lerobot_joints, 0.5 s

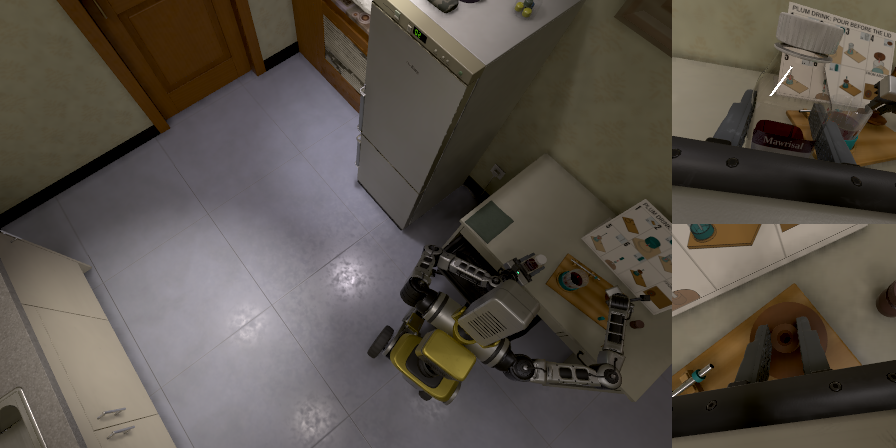R joints 90 61 -93 76 59 -61 -126, 609 -487 52, 56 -32 -77, -50 -86 -1, 27. L joints 50 8 -73 110 -28 -65 -112, 492 -114 133, 91 -42 3, -42 -91 0, 55. Torso joints 222. Base. Camera -333 283 1679, 27 23 -94, 62 -79 -1
{"right_j1.pos": 90.0, "right_j2.pos": 61.5, "right_j3.pos": -92.6, "right_j4.pos": 76.3, "right_j5.pos": 59.5, "right_j6.pos": -60.6, "right_j7.pos": -125.8, "right_grip.pos": 24, "left_j1.pos": 49.8, "left_j2.pos": 8.3, "left_j3.pos": -72.6, "left_j4.pos": 110.0, "left_j5.pos": -28.0, "left_j6.pos": -65.2, "left_j7.pos": -112.0, "left_grip.pos": 50, "t1.pos": 222.3, "forward.pos": 0.0, "left.pos": 0.0, "turn_left.pos": 0.0}

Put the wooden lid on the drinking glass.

{"right_j1.pos": 96.8, "right_j2.pos": 63.6, "right_j3.pos": -88.1, "right_j4.pos": 80.8, "right_j5.pos": 64.7, "right_j6.pos": -68.4, "right_j7.pos": -134.9, "right_grip.pos": 15, "left_j1.pos": 49.8, "left_j2.pos": 8.3, "left_j3.pos": -72.6, "left_j4.pos": 110.0, "left_j5.pos": -28.0, "left_j6.pos": -65.2, "left_j7.pos": -112.1, "left_grip.pos": 40, "t1.pos": 222.3, "forward.pos": 0.0, "left.pos": 0.0, "turn_left.pos": 0.0}
